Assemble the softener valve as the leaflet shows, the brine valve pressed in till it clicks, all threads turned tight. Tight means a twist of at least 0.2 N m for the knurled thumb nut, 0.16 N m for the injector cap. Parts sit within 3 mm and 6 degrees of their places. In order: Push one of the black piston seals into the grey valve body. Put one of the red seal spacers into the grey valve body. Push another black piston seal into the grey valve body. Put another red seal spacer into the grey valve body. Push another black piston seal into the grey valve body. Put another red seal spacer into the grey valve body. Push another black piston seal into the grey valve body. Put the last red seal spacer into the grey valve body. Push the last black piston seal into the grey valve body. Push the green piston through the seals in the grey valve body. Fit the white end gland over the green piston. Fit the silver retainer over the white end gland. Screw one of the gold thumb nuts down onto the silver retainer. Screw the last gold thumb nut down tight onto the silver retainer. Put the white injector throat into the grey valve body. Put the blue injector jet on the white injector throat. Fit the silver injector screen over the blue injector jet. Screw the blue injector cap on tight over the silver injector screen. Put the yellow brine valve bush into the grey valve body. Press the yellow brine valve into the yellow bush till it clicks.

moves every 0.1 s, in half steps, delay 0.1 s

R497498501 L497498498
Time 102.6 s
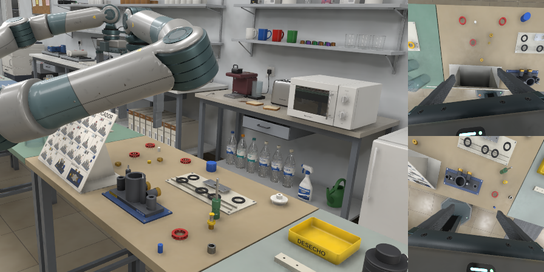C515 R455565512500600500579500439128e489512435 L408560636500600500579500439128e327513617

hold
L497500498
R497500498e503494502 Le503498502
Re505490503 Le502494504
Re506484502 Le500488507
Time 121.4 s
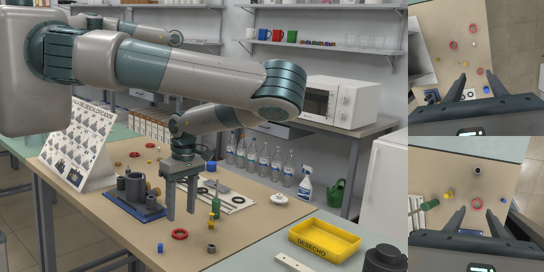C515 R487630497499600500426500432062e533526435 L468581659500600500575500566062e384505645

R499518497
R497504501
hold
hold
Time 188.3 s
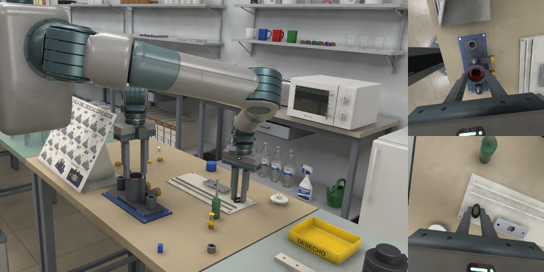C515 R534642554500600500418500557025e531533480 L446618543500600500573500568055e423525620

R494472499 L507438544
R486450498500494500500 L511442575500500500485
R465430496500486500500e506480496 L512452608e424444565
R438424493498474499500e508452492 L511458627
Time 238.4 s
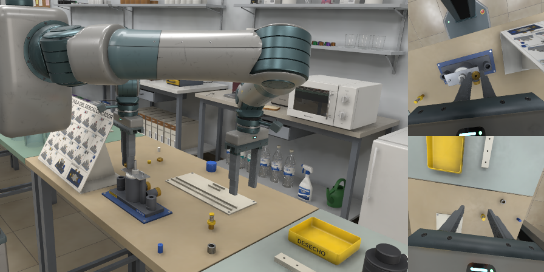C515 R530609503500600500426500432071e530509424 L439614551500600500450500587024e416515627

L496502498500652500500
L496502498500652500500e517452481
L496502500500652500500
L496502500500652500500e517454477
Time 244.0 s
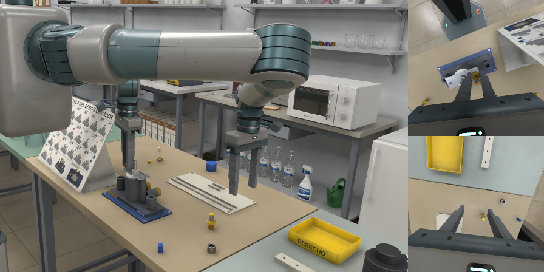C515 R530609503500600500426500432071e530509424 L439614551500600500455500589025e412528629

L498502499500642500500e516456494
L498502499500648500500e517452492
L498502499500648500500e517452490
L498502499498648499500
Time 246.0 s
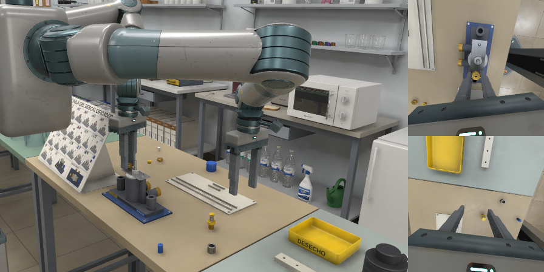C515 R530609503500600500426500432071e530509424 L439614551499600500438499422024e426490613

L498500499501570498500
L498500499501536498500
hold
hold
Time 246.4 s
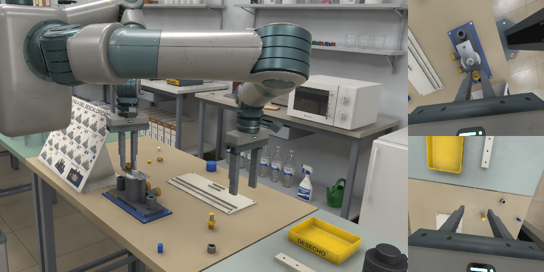C515 R530609503500600500426500432071e530508424 L439614551500600500412500452024e428485608

hold
L498500499498468499510e493508510
L498498499500434500509
L498498499500394500500
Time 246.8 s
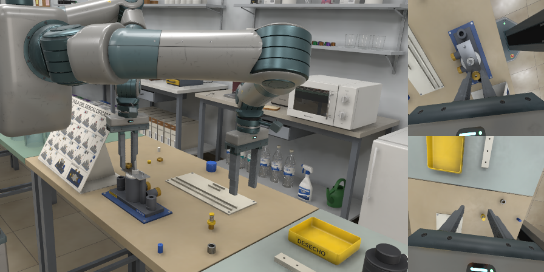C515 R530609503500600500426500432071e530508424 L439614551500600500416500446035e428485608

L496496500501372498500
L496498500501358498500e483546539
L495498502501354498500
L496500500500352500500e484542532
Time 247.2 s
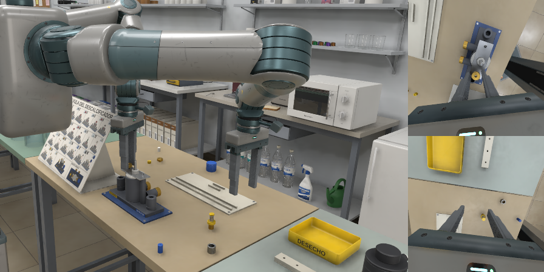C515 R530609503500600500426500432071e530509424 L439614551500600500474500403033e425491614

L498500499500352500500
L498500499500352500500
L497498501500354500500e482544527
L496498500500354500500
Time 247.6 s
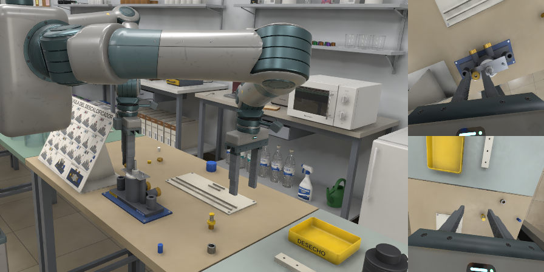C515 R530609503500600500426500432071e530508424 L439614551500600500557500418033e422499619

L497498501500354500500
L496500498500352500500e482550523
L498500499501352498500
L498500499501352498500e483544519
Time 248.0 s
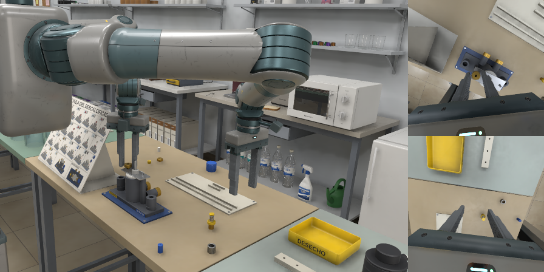C515 R530609503500600500426500432071e530508424 L439614551499600500600501491033e419507624

L496498498501354498500
L497498501500354500500e481540518
L496500500500354500500
L497500501500352500500
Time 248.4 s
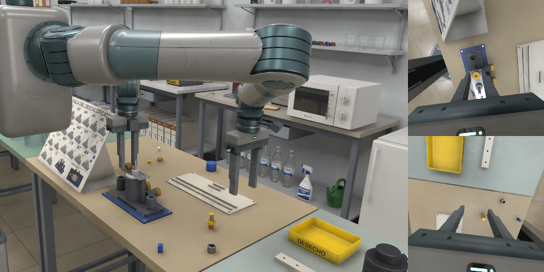C515 R530609503500600500426500432071e530509424 L439614551500600500572500570033e416515627

L498500499500352500500e485546509
L497500501500352500500
L498498499500356500500
L496498500500370500500e484540506
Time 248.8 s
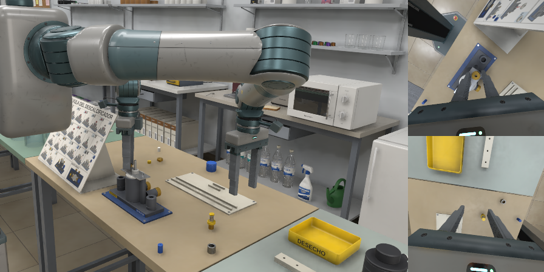C515 R530609503500600500426500432071e530509424 L439614551500600499493501600033e414523629

L496498500502392501500
L496498500503430499500
L496500498501470498485
L498500499501520498500
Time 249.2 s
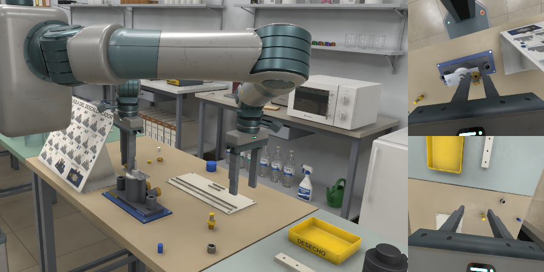C515 R530609503500600500426500432071e530508424 L439614551500600500439500579033e412529629

L498502499500562500500
L497502501500602500500e511468494
L498502499500628500500
L498502499500642500500e516454494
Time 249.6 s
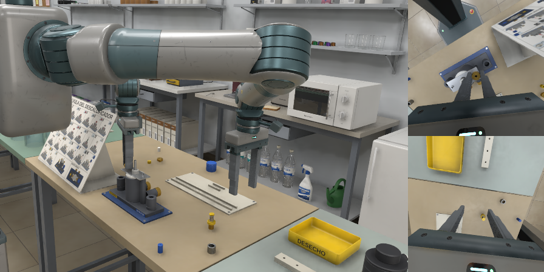C515 R530609503500600500426500432071e530508424 L439614551500600500472500596025e412527629

L498502499500646500500
L498502499500648500500e518452488
L498502499500648500500
L498502499500648500500e516452487
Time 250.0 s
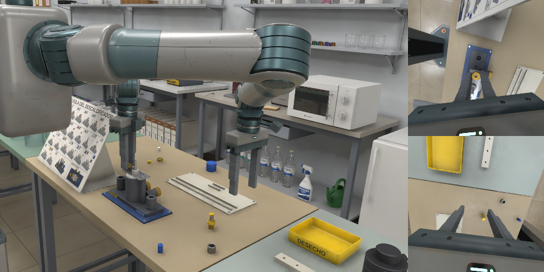C515 R530609503500600500426500432071e530509424 L439614552500600500554500584025e415519628

L498502499500648500500e517450486
L498502499498648499500
L498502499500650500500
L496502498500648500500e516458483
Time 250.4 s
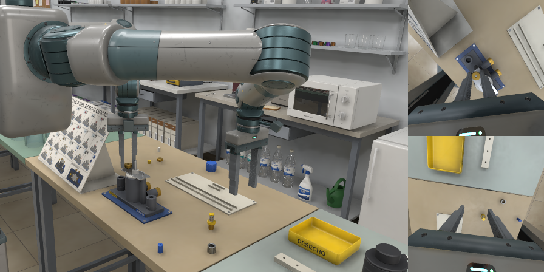C515 R530609503500600500426500432071e530509424 L439614552500600500599500514025e418511625

L496502498500648500500
L496502498500648500500e519452476
L496500498500648500500
L496500498500648500500e519452471
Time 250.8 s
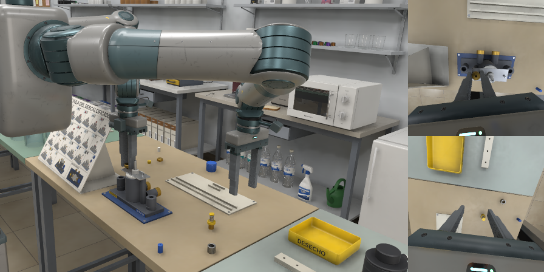C515 R530609503500600500426500432071e530508424 L439614551500600500574500433025e421503622

L496500498500646500500
L496500498500646500500e519456467
L496500498500646500500
L496500498500648500500e521452461
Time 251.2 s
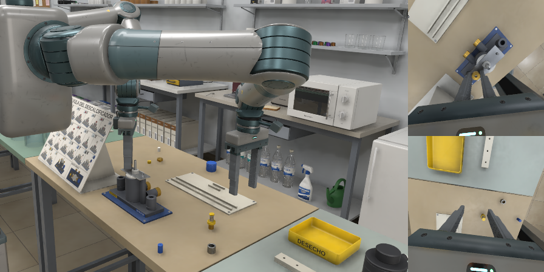C515 R530609503500600500426500432071e530509424 L439614551500600500497500400025e424495617

L496500498500646500500
L496500500500630500500
L496500500500608500500e514466467
L496500500500570500500
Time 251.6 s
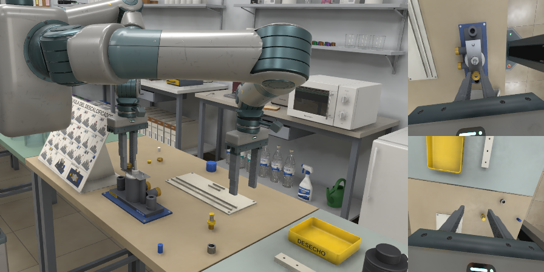C515 R530609503500600500426500432071e530508424 L439614551500600500425500434024e427488611

L496500500500536500500
hold
hold
hold
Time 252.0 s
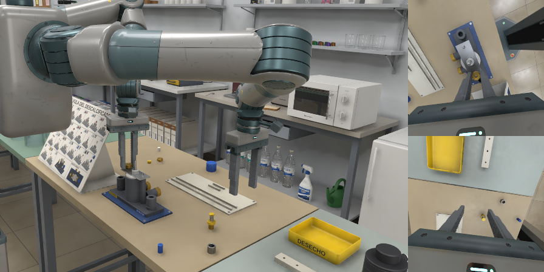C515 R530609503500600500426500432071e530509424 L439614551500600500412500453024e428485608

L497498501500468500510
L497498501500434500509
L497496501500396500500e487532531
L497498501500374500500
L496498498500360500500e484542532
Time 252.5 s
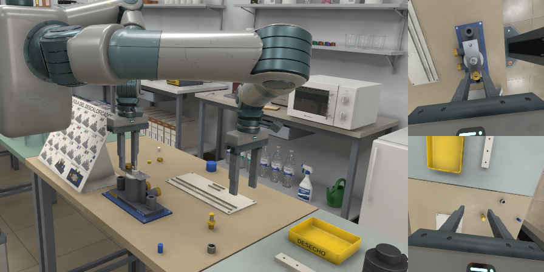C515 R530609503500600500426500432071e530509424 L439614551500600500430499428033e427487611

L496500498500354500500
L496498498500352500500
L498498499500352500500e482546531
L497500501500352500500
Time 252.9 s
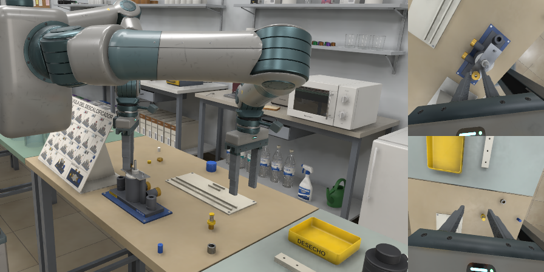C515 R530609503500600500426500432071e530509424 L439614551500600500506500400033e424495617

L497500501500354500500
L498500499500354500500e485544524
L496500500500354500500
L496498498500352500500
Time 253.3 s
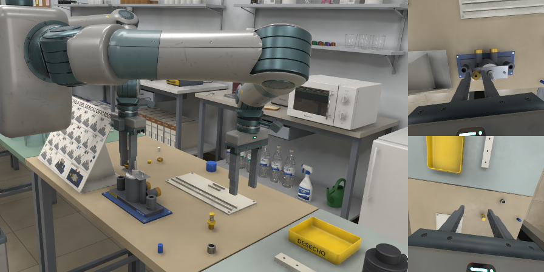C515 R530609503500600500426500432071e530509424 L439614551500600500580500440033e421503622

L496500500502352501500e482550523
L497498501502352501500
L497500501500354500500e484544517
L498498499501354498500
